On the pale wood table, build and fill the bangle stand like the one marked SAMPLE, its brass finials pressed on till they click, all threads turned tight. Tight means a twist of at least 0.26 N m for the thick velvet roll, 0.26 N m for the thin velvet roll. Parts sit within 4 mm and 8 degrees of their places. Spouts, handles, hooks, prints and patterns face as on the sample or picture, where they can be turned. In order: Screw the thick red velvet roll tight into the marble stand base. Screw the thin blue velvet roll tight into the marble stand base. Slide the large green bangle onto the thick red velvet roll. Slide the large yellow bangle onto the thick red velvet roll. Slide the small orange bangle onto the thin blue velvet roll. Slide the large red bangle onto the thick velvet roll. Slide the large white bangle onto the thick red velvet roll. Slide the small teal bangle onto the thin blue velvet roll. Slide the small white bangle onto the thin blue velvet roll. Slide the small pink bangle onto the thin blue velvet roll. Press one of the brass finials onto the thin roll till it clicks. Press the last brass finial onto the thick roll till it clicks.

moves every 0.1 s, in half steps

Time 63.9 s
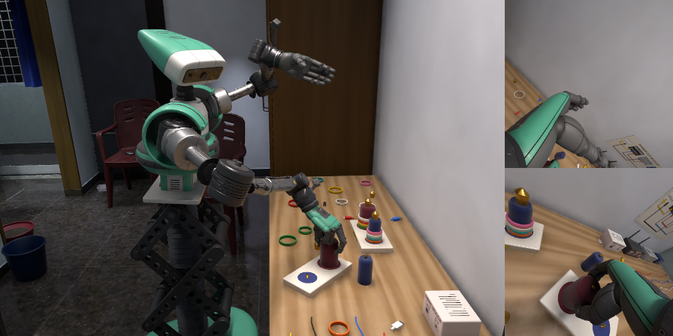C519 R553662529501600500584499445049t520516624i523580625m506578626r490543556l478542551e482586479 L548530572547519414418474450096t515512623i521394624m504394625r487393622l472396602e509553676

hold
hold
hold
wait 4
R500504500
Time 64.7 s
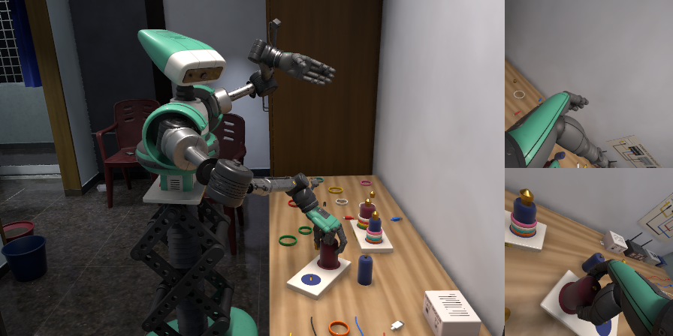C519 R553662530501600500584499446049t517516624i523580625m506578626r490543556l478542551e482586478 L548530572547519414418474449096t515512623i521394624m504394625r487393622l472396602e509553676

R500510500t496522496m501490498
R500514500500498500500
R499518498500500500500
R499518498500510500500
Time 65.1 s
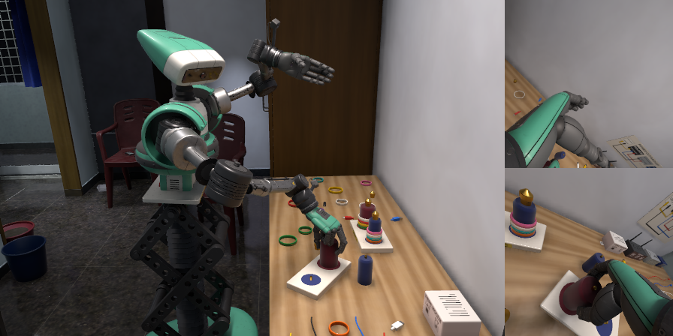C519 R553662530502600500584498445049t514515624i523579625m507578625r490543556l478542551e482586479 L548530572547519414418475450096t515512623i521394624m504394625r487393622l472396602e509553675

R497518500501520502500
R497516500500526503500
R497516500500526503500t502523496i500489499m500490498
R496516498500518503500
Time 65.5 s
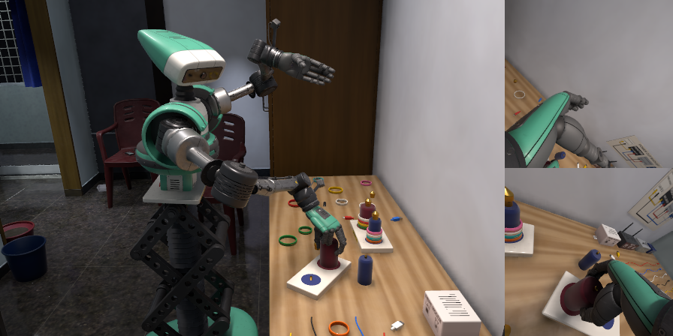C519 R553662530502600500573498432048t508516624i524578625m508579625r490543556l478542551e485588481 L548530573547519414418474449096t515512623i521394624m504394625r487393622l472396602e509553676

Rt508522496i499490499
hold
Rt510520497i498491499
R497514497500504503500t511520497m498489498
R497514497500512503500t511520497
